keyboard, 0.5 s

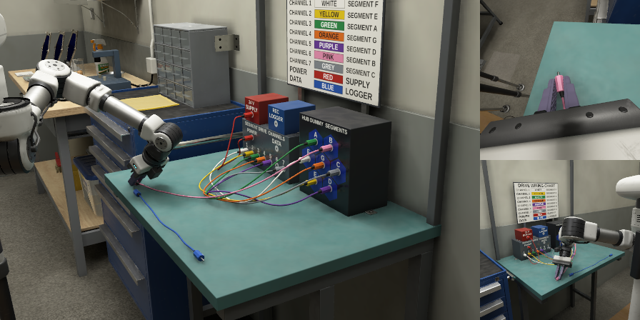R -335 548 1490, -55 71 44, 62 0 78, 14. Base. Camera 563, -1 32 95, 100 4 0

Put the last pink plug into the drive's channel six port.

> d23 r49 w5 e12 j1 x14
